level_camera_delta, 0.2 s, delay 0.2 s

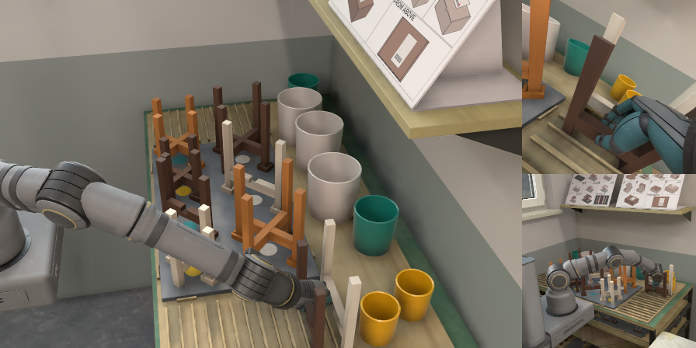R 88 863 746, 2 95 31, 98 -7 16, 11, tips 12 26 104, 20 50 106, 5 50 105. Base. Camera 929, 0 59 81, 100 1 0

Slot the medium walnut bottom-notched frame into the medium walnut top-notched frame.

R499487500500500500489t502520492i498490496m500492496 B500500500
